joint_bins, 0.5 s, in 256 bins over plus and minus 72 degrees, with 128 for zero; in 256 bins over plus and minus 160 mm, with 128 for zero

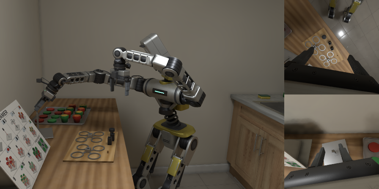R joints 105 37 -107 46 -99 59 37, 700 -424 169, 58 -26 -77, -41 -91 0, 45. L joints 131 0 -99 68 -49 98 -112, 400 -54 294, 0 0 -100, 0 100 0, 110. Torso joints 364. Base. Camera 1274 923 607, -71 -66 -24, -68 73 4

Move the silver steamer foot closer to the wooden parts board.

125 128 128 128 127 125 129 104 128 128 128 128 128 128 128 255 128 128 128 128
